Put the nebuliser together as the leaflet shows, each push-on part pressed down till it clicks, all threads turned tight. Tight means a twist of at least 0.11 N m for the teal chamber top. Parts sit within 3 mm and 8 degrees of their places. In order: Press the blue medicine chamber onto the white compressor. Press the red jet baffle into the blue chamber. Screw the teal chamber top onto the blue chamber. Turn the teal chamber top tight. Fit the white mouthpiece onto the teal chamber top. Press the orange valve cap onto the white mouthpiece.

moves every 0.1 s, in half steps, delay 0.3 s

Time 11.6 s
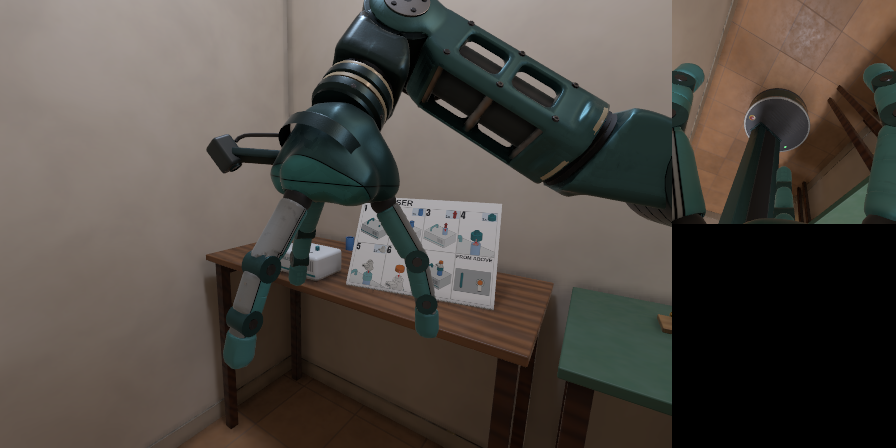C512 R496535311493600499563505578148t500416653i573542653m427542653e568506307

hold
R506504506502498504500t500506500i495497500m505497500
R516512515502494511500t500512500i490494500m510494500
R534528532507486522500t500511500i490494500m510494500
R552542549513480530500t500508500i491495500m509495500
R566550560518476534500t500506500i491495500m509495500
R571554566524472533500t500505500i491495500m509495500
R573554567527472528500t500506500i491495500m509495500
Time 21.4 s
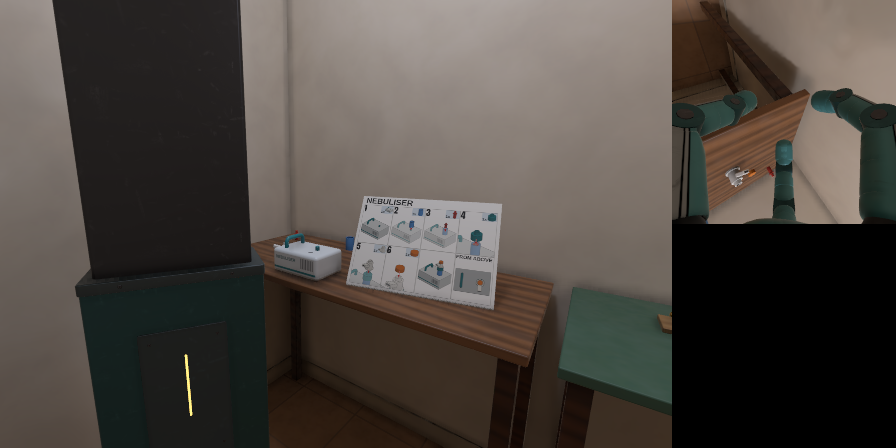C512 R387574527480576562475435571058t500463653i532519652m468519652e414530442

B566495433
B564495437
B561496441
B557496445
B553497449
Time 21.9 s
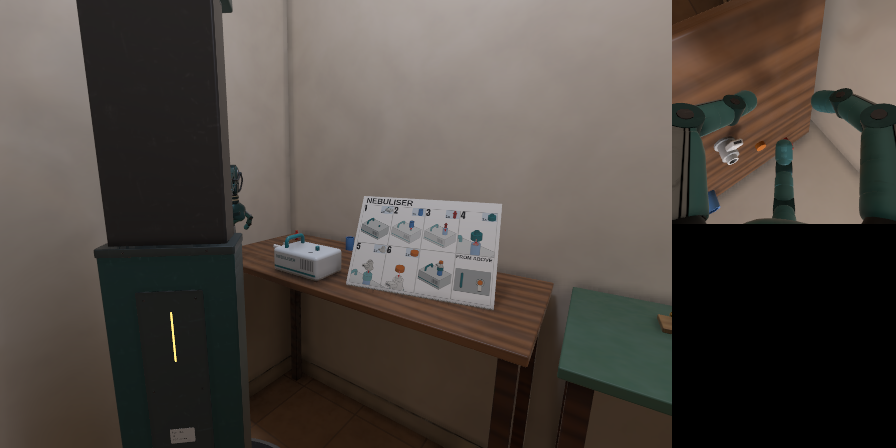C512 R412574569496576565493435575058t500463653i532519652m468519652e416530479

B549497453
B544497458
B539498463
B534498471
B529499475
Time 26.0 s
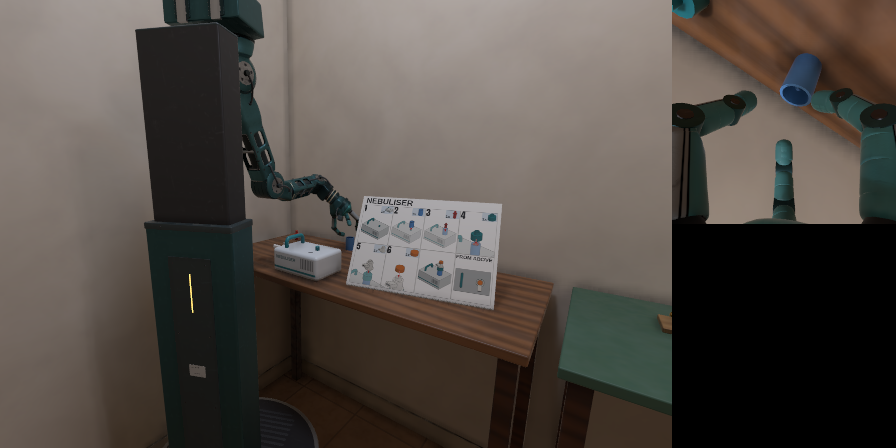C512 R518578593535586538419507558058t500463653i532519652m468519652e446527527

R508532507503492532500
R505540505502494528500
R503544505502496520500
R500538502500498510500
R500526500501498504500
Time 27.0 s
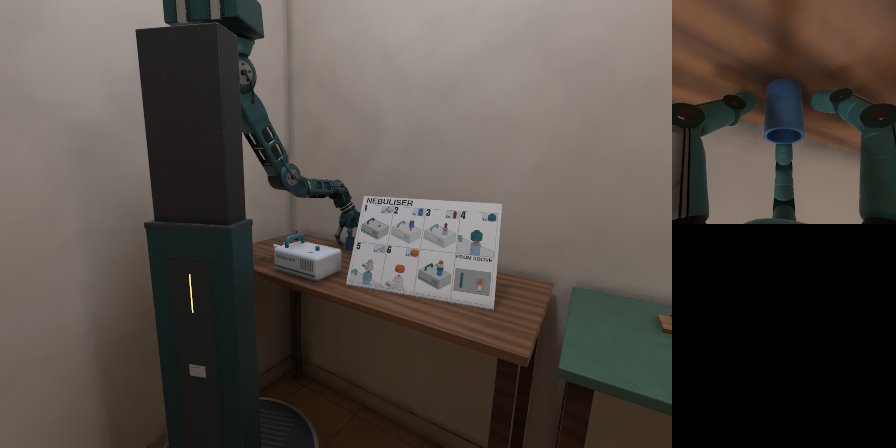C512 R518592595503590542417479551058t500463653i532519652m468519652e458520533

Rt500505500i496498500m504498500
Rt500505500
Rt500505500i496498500m504498500
Rt500505500i496498500m504498500
Rt500505500i496498500m504498500
Rt500505500i496498500m504498500
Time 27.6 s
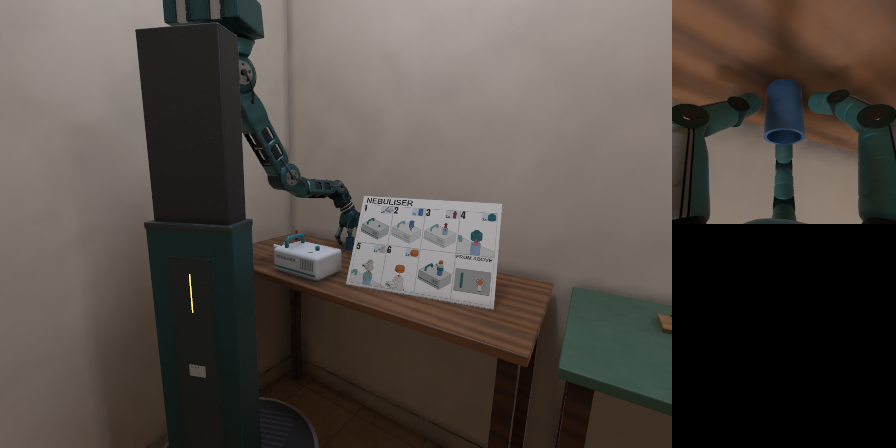C512 R518592595503591542417479551049t500468652i529517652m471517652e458521533

Rt500505500i496498500m504498500
Rt500501500i496498500m499500500
Rt500499500i499499500
Rt500513494i485491493m517490492
Rt500524488i474485484m529483484
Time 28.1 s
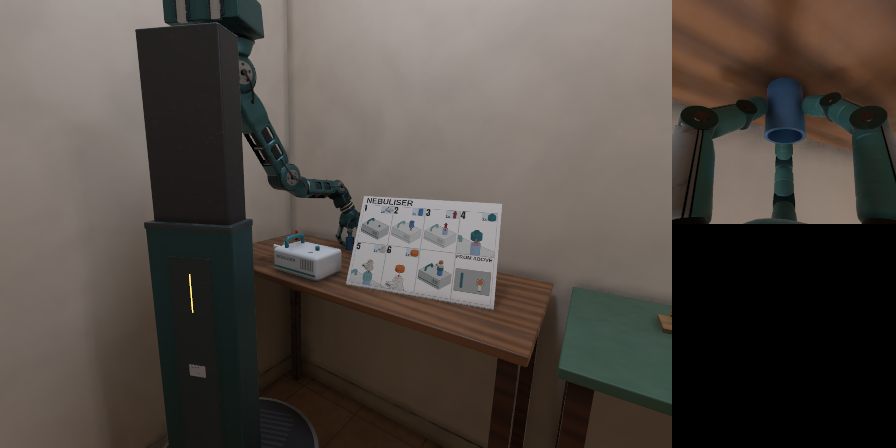C512 R518592595503591542417479551038t500474653i524514653m475515653e458521533

R500498502t500522490i476486486m525485487
R500490502t500524488i472484483m527485485
R498482498500502500500
R492478483498510500500
R486476462496518501500
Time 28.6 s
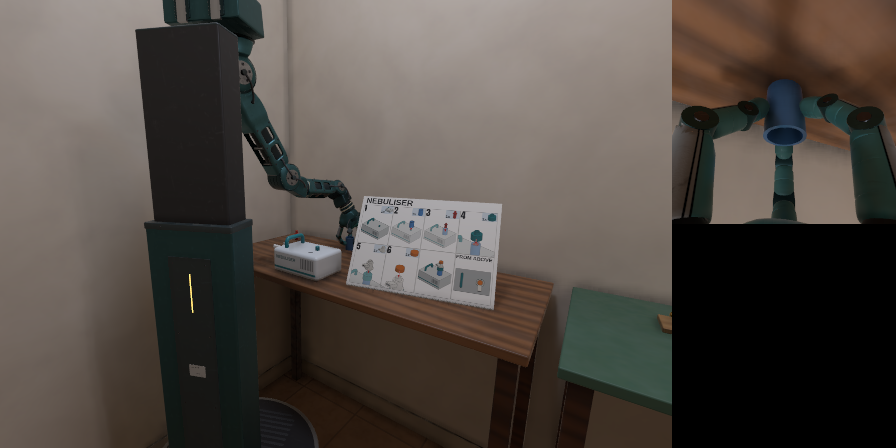C512 R518591595503591542417479551033t500476652i522513652m478513651e458520533

R478466435494522501500
R469460413494522501500t500527486i469481479m529483482
R465458403496520501500t500530484i466479476m532481479
R466462407496518501500t500533481i463477472m535479475
R475472430496514501500i463477471
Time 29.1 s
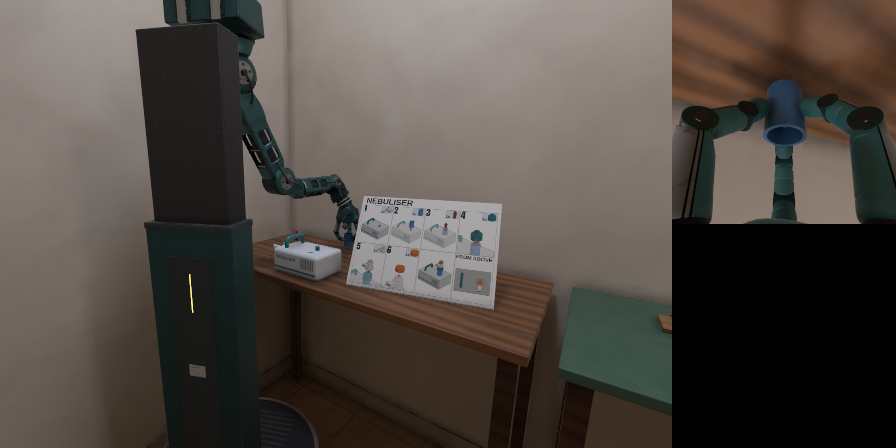C512 R515584585508592539424480562033t500476652i522513651m478512651e450526524

R482482455498508500500t500532481i463477471
R493492479i463477471
Rt500527485i469480478m529483482
Rt500523489i473482483m524485487
Ri473482482
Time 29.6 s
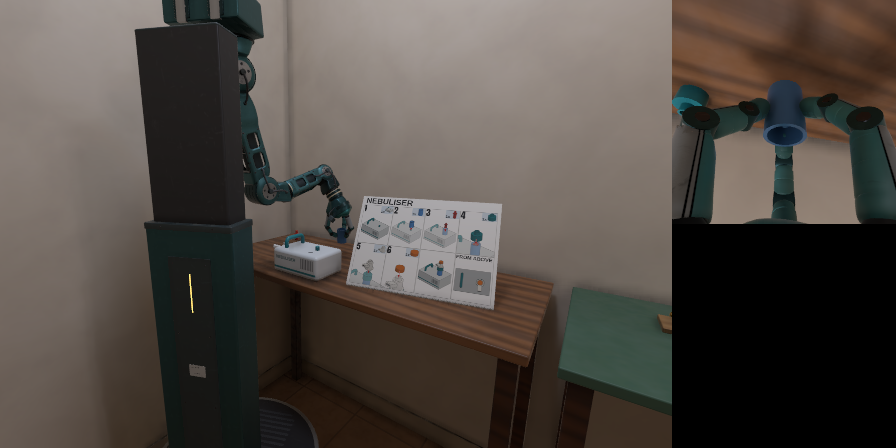C512 R508576567513593536433482572032t500477652i522512651m479512651e441531514

Rt500524488i473482482m525485486
R498490500i473481483m525485486e500490502
R500476500i473481483m525485486e500476502
R500468500i473481482m525485486e500466502
R500474500i474481482m525485486e500472502
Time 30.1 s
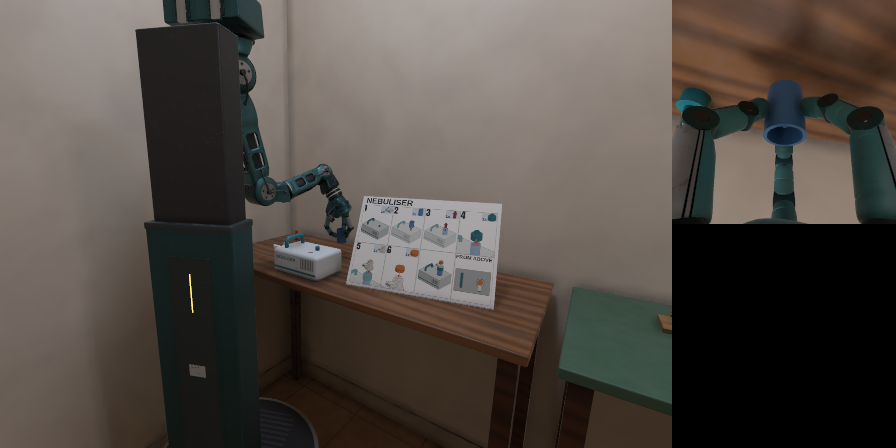C512 R508576566512593535433482572032t500476652i522513651m479512651e441530514

Ri474481482m525485486
Ri474481482m525485486
Ri474481482m525485486
R500498500i474480482m525485486
Ri474480482m525485486
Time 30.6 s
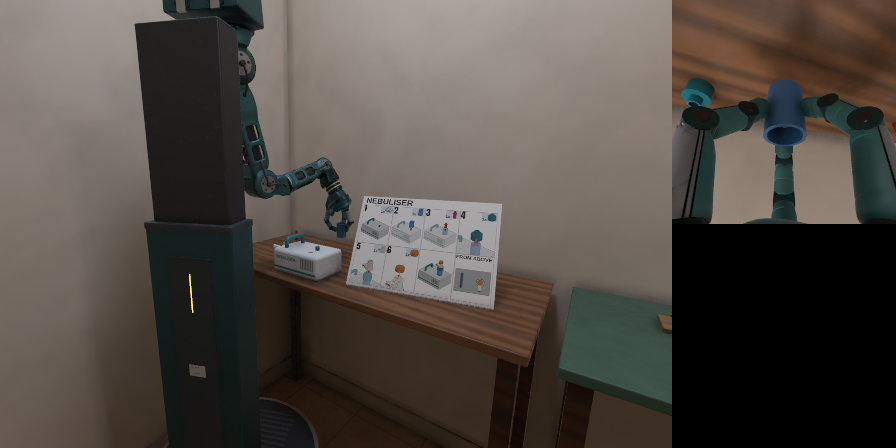C512 R508571567512593535433482572032t500476652i522513651m479512651e441525514

R499498496500502500500i474480482m525485486
R495496485498504500500i474480482m525485486
R487490470498506502500i474480482m524485486
R476482446498512502500i474480482m524485486
R469474423498518500500i474480482m524485486
R464472408496520501500i474479482m524485486
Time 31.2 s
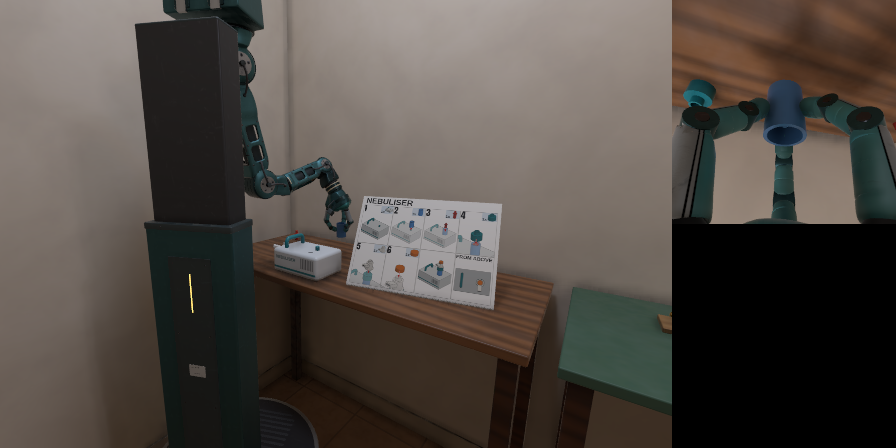C512 R507570565513593535434482573032t500476652i522513651m479512651e440525513

R463472404497520503500t501527485i471478478m528483483
R464478401497520503500t501530483i467476474m531481479
R465486403497518503500t501533481i464474471m534479476
R465494405496514501500i464474470m534479476
R467498415498512500500i465474471m534479477
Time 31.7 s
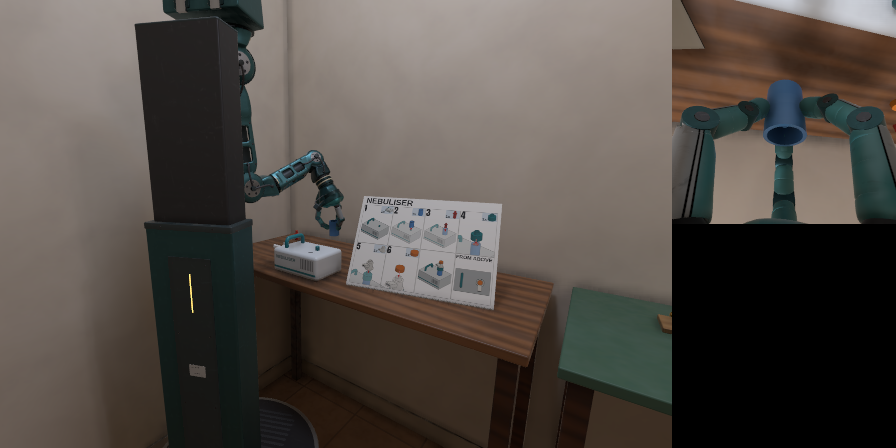C512 R498563540517594530449483584032t500477652i522512651m479512651e428527502

R474500436498508500500i464474471m533480477
R483500461498504500500t501530483i467475474m530481480
R494502483498502500500t501525487i474478481m523485487
R499502496t501524488i474479482m523486488
Rt501524488i474478482m523486488
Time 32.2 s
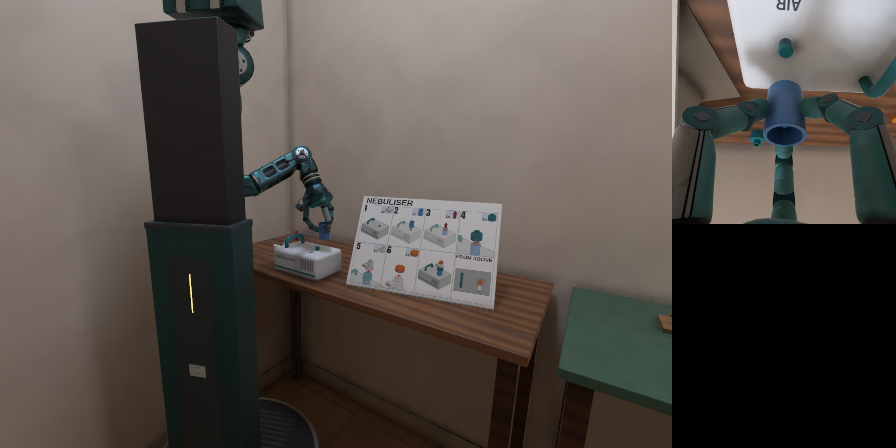C512 R491562522519594527456483588032t500477652i521512651m479512651e415526496

Ri474478481m523485487
R498500498t501525487i474478481m523485487
R492502490498500500500t501525487i474478481m523485487
R484506483496500501500t501525487i474478481m523485487
R482514483497500503500t501525487i474478481m523485487
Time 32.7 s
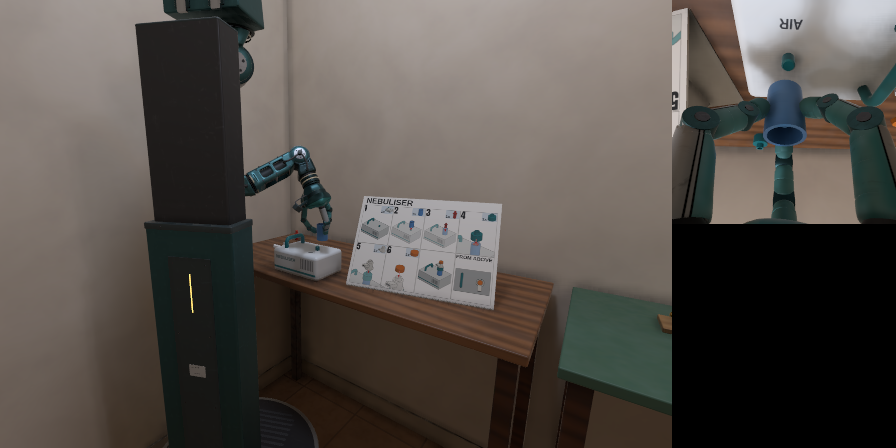C512 R490562520519595526457484589032t500477652i522512651m478512651e414526495

R484522485t501525487i474478481m523485487
R492524490498500500500t501525487i474478481m522486488
R497522497t501525487i474478481m522486488
R498522500t501525487i474478481m522486488
R500524500t501525487i474478481m522486488
